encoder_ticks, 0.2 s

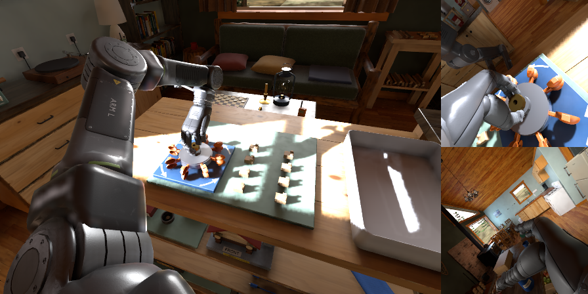R joints 30 133 24 130 -118 77 -21, 364 -353 601, 100 3 -9, 5 -97 23, 96, tips 15 -12 123, 21 106 124, 4 106 125, -13 107 122, -28 104 102. L joints -53 121 24 64 131 -103 -168, 358 543 88, 1 1 -100, 91 41 1, 27, tips 15 -27 124, 24 -69 126, 6 -68 125, -10 -42 56, -22 -42 51. Torso joints 272. Base. Head 49 38. Camera 77 66 532, 49 59 -64, 75 -66 -4
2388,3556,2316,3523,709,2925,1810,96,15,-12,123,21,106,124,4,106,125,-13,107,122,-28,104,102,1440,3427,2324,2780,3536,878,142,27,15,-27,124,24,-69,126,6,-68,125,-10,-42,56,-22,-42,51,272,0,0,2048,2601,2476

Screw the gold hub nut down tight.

2388,3556,2315,3526,708,2925,1812,96,15,-12,123,21,106,124,4,106,125,-13,107,122,-28,104,102,1441,3427,2338,2809,3480,874,89,12,16,-40,121,23,-61,124,6,-61,123,-10,-42,56,-21,-42,52,273,0,0,2048,2600,2476
